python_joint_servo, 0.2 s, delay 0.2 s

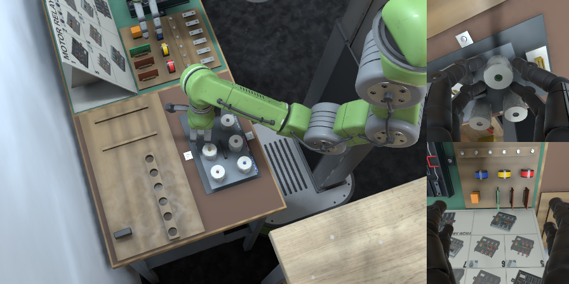R joints 22 -33 87 61 113 156 2, 415 -331 208, 0 0 -100, 0 100 0, 126, tips 18 -74 147, 18 74 147, -18 74 147, -18 -74 147. L joints -36 -20 45 81 131 133 -126, 362 -9 66, 0 0 -100, -40 -92 0, 34, tips 18 25 147, 18 -25 146, -18 -24 147, -18 25 146. Torso joints 783. Base. Camera 513 488 1261, -13 -35 -93, -94 33 1
right.servo_j([0.376, -0.568, 1.521, 1.071, 1.978, 2.714, 0.032])
right.gripper.move(0.126)
right.move_thumb(0.018, -0.074, 0.147)
right.move_index(0.018, 0.074, 0.147)
right.move_middle(-0.018, 0.074, 0.147)
right.move_ring(-0.018, -0.074, 0.147)
left.servo_j([-0.637, -0.351, 0.778, 1.406, 2.285, 2.316, -2.198])
left.gripper.move(0.034)
left.move_thumb(0.018, 0.025, 0.147)
left.move_index(0.018, -0.025, 0.146)
left.move_middle(-0.018, -0.024, 0.147)
left.move_ring(-0.018, 0.025, 0.146)
torso.move(0.783)
base.move(0.000, 0.000, 0.000)

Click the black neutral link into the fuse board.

right.servo_j([0.376, -0.569, 1.522, 1.071, 1.978, 2.715, 0.032])
left.servo_j([-0.631, -0.385, 0.836, 1.425, 2.239, 2.393, -2.212])
left.move_thumb(0.018, 0.025, 0.146)
left.move_middle(-0.018, -0.025, 0.147)
left.move_ring(-0.018, 0.024, 0.146)
